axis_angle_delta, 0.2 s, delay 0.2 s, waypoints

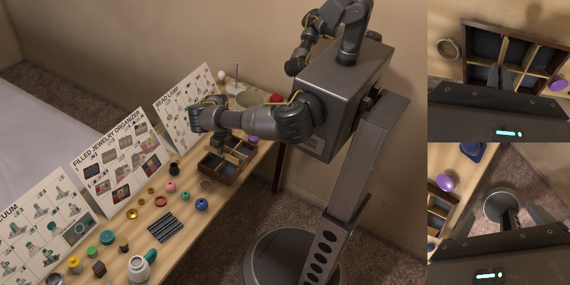R 280 -267 182, 0 0 -100, -58 -81 0, 110. L 476 62 93, 0 0 -100, 7 -100 0, 5. Base. Camera -267 1065 1410, 43 -56 -71, -78 -62 1

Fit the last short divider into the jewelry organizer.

right position: 0.0 0.0 0.0; rotation: -0.20 0.14 0.97 0.4
left position: -0.1 0.0 -0.1; rotation: 0.09 -1.00 0.02 1.8; gripper: 0.0
base: 0.0 0.0 0.0
